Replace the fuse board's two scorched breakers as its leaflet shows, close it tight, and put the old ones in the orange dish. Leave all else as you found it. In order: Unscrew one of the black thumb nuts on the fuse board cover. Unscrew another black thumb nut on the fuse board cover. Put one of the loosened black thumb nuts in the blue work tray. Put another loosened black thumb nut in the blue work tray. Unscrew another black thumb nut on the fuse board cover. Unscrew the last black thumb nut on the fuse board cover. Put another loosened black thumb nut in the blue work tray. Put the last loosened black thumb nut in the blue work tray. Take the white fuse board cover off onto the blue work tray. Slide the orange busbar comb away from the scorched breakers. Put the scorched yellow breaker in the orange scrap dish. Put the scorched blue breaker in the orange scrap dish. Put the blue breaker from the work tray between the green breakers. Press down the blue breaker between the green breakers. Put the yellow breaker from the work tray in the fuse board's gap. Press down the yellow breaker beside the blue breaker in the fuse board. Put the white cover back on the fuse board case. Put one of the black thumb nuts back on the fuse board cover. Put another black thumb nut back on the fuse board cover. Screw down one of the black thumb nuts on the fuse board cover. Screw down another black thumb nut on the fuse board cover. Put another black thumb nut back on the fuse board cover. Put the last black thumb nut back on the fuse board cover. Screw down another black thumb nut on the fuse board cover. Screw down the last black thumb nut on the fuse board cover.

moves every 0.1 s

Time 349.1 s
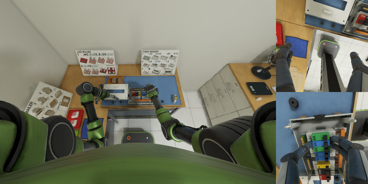C563 R531732367502600503503503400050t500466646i512533646m488533646e555650269 L443681326498600504598501517126t500584640i512417641m488417642e452653242 E500563

Rt500498500
hold
R500498499
R500492499
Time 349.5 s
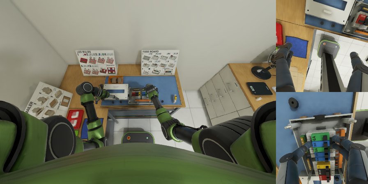C563 R531732367502600503503503400054t500464646i512535646m488535646e555650269 L443681326498600504598501517126t500584640i512417641m488417642e452653242 E500563

R500486498
R500485492499500501500
R501488485498500501500
R501494481
